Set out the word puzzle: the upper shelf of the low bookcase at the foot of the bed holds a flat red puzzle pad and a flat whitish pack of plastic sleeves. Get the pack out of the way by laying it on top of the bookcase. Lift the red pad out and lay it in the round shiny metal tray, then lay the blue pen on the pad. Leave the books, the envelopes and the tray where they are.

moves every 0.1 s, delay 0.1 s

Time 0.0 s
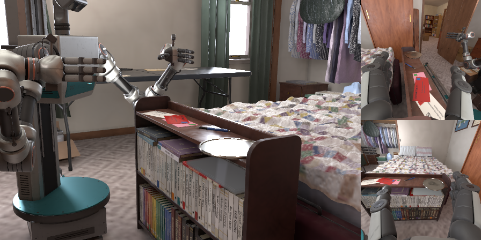C512 R438519507590507544544488411126t500425645i523574647m500574647r477574647e371587520 L494516664518507402402501482126t500576645i523426647m500426647r477426647e444581743

hold
Li500498499r500498499
Li500490495r500490495
Li500486493r500486493
Li500480489r500480489
Li500485491r500485491
Li500487491r500487491
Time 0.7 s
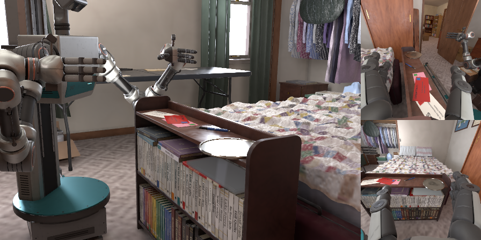C512 R438519507590507544544488411126t500425645i523574647m500574647r477574647e371587520 L493516664518507402402501482126t500576645i523406636m500426647r477406636e444581743

Li500491493r500491493
hold
Li500497497r500497497
R500498500 L500498500
R500493500e500493500 L500493500e500493500
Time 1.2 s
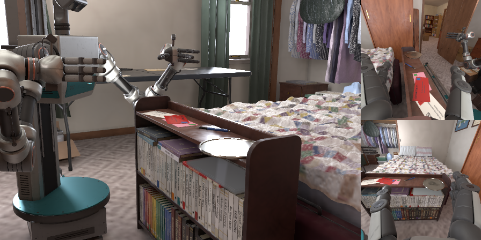C512 R438519507590507544544488411126t500425645i523574647m500574647r477574647e371587520 L493516664518507402402501482126t500576645i523399630m500426647r477399630e444581743

R500487500e500486501 L500487500i500497497r500497497e499486500
R500481500e500481501 L500481500e499481500
R500477500e500478498 L500477500e502478500
R500475500e500477497 L500475500e503477500
R500476500e500477498 L500476500e502477501
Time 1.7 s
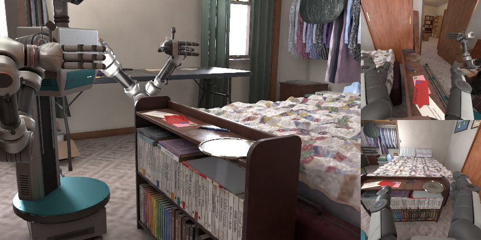C512 R438508507590507544544488411126t500425645i523574647m500574647r477574647e371577519 L494505664518507402402501482126t500576645i523400631m500426647r477400631e445571744

R500478500e500479500 L500478500e500478500
R500478500e500479500 L500478500e500479500
R500479500e500479500 L500479500e500479500
R500479500e500479500 L500480500e499480500
R500480500e500480501 L500481500e499480500
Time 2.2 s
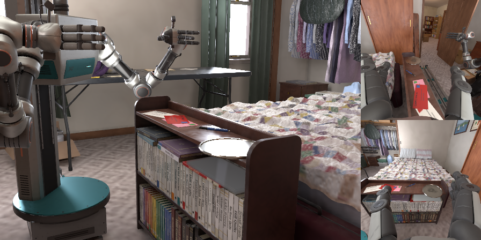C512 R438497507590507544544488411126t500425645i523574647m500574647r477574647e371567519 L494494664518507402402501482126t500576645i523400631m500426647r477400631e445561744

R500480500e500480501 L500480500e500480500
R500480500e500480500 L500480500e500480500
R500480500e500480500 L500480500e500480500
R500480500e500480500 L500480500e500480500
R500483500e500482502 L500483500e498482500
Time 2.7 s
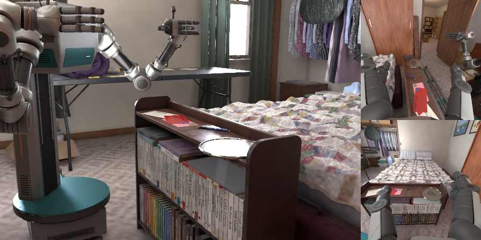C512 R438485507590507544544488411126t500425645i523574647m500574647r477574647e371553519 L494481664518507402402501482126t500576645i523400631m500426647r477400631e445547744

R500488500e499486505 L500488500e495486499
Re499493504
hold
hold
hold
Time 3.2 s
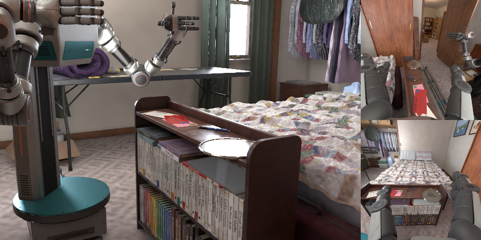C512 R438482507590507544544488411126t500425645i523574647m500574647r477574647e371550520 L494479664518507402402501482126t500576645i523400631m500426647r477400631e444544743

hold
hold
B504496496
B511487490
B519477482
B527468475
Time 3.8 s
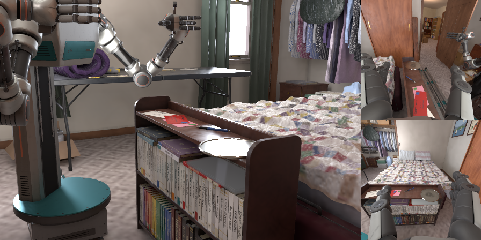C512 R437481502591507542542488410126t500425645i523574647m500574647r477574647e371550517 L496478658516507402401501484126t500576645i523400631m500426647r477400631e447544740

B534462469
B539458465
B542456462
B544457462
B544460463
